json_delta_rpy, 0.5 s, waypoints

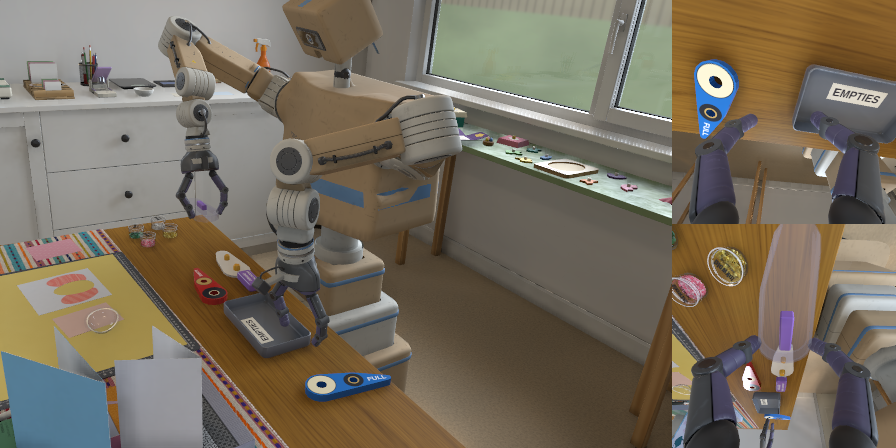R 302 -159 83, 0 28 -96, -100 1 0, 55, tips 0 -35 146, 0 36 146. L 348 371 61, -12 -2 -99, 22 -98 -1, 63, tips 0 40 146, 0 -39 146. Base. Camera 825 1103 620, -55 -75 -38, -82 56 8

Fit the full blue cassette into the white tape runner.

{"right": {"position": {"x": 0.1, "y": 0.2, "z": -0.1}, "grip": 0.32, "thumb": {"thumb_x": 0.0, "thumb_y": 33.9, "thumb_z": -11.8}, "index": {"index_x": 0.0, "index_y": -48.3, "index_z": -20.0}}, "left": {"position": {"x": -16.0, "y": 105.7, "z": -1.7}, "rotation": {"roll": -1.1, "pitch": 2.6, "yaw": -27.8}, "thumb": {"thumb_x": 0.0, "thumb_y": -0.1, "thumb_z": 0.0}, "index": {"index_x": 0.0, "index_y": 0.1, "index_z": 0.0}}}
